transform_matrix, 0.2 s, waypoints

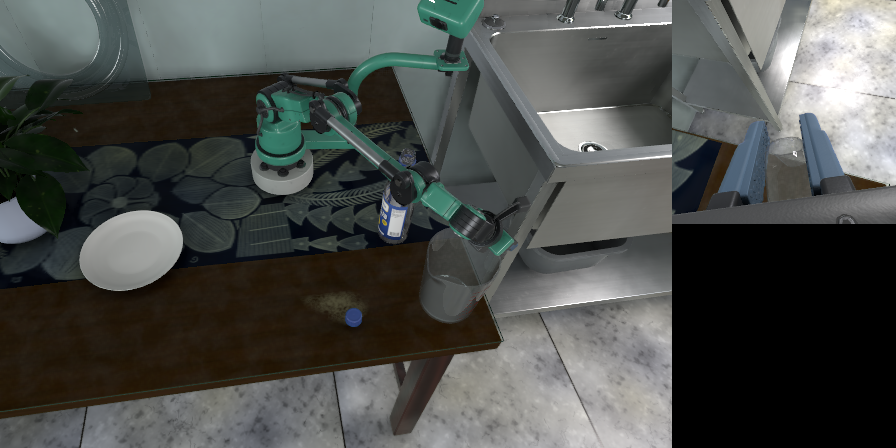R 322 403 154, -34 62 -70, 88 48 0, 22. Camera 800 69 800, -62 5 -78, 4 100 3
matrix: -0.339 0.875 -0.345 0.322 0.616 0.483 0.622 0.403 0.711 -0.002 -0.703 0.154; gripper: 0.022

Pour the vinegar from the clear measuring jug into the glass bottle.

matrix: -0.341 0.875 -0.344 0.322 0.619 0.484 0.619 0.403 0.708 -0.002 -0.706 0.154; gripper: 0.000
